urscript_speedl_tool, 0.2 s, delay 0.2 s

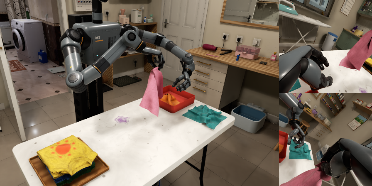R 111 371 1103, 28 96 -8, 95 -27 12, 0, tips 18 44 121, 24 57 124, 6 54 123, -14 43 57. L 257 543 1247, -77 52 -37, -44 -1 90, 28, tips 17 -25 123, 26 -70 124, 6 -70 124, -13 -40 67. Base. Camera 735, 2 43 90, 100 -4 0

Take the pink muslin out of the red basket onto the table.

speedl(in_tool([0.000, 0.003, -0.007, 0.00, 0.16, -0.55]), a=5) # right
rq_move(255) # right
set_thumb([0.000, 0.000, 0.000]) # right
set_index([0.000, 0.000, 0.000]) # right
set_middle([0.000, 0.000, 0.000]) # right
set_ring([0.000, 0.000, 0.000]) # right
speedl(in_tool([0.023, -0.073, 0.041, -0.15, 0.19, 0.07]), a=5) # left
rq_move(186) # left
set_thumb([0.000, 0.000, 0.000]) # left
set_index([0.000, -0.007, 0.003]) # left
set_middle([0.000, -0.005, 0.003]) # left
set_ring([0.000, 0.000, 0.000]) # left
set_base([0.000, 0.000, 0.00])
